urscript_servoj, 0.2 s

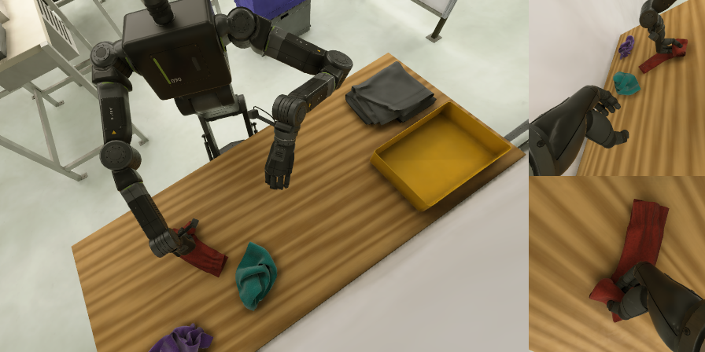R joints 73 7 -103 27 94 -79 -5, 520 -181 834, -67 -33 -67, 60 29 -75, 5, tips 16 28 125, 21 48 125, 4 47 126, -12 47 122, -28 87 110. L joints 53 56 -41 114 68 -77 14, 464 228 1068, 0 0 -100, -85 53 0, 45, tips 15 -17 125, 21 -77 125, 4 -77 125, -13 -76 121, -27 -79 109. Torso joints 374. Base. Camera 793 225 1786, -42 -5 -91, 18 97 -14
servoj([1.2720, 0.1194, -1.7954, 0.4681, 1.6413, -1.3789, -0.0864]) # right
rq_move(242) # right
set_thumb([0.016, 0.028, 0.125]) # right
set_index([0.021, 0.048, 0.125]) # right
set_middle([0.004, 0.047, 0.126]) # right
set_ring([-0.012, 0.047, 0.122]) # right
set_little([-0.028, 0.087, 0.110]) # right
servoj([0.9308, 0.9738, -0.7206, 1.9892, 1.1929, -1.3411, 0.2469]) # left
rq_move(136) # left
set_thumb([0.015, -0.017, 0.125]) # left
set_index([0.021, -0.077, 0.125]) # left
set_middle([0.004, -0.077, 0.125]) # left
set_ring([-0.013, -0.076, 0.121]) # left
set_little([-0.027, -0.079, 0.109]) # left
set_torso([0.374])
set_base([0.000, 0.000, 0.0000])

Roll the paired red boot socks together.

servoj([1.2881, 0.2093, -1.7881, 0.6383, 1.6229, -1.3054, -0.0084]) # right
rq_move(255) # right
set_thumb([0.016, 0.041, 0.121]) # right
set_index([0.020, 0.042, 0.122]) # right
set_middle([0.004, 0.044, 0.123]) # right
set_little([-0.028, 0.090, 0.109]) # right
servoj([0.9304, 0.9747, -0.7201, 1.9889, 1.1937, -1.3406, 0.2461]) # left
rq_move(137) # left
set_thumb([0.015, -0.016, 0.124]) # left
set_index([0.021, -0.076, 0.125]) # left
set_middle([0.005, -0.077, 0.125]) # left
set_ring([-0.013, -0.077, 0.122]) # left
set_little([-0.028, -0.079, 0.110]) # left
set_base([0.000, 0.000, 0.0002])
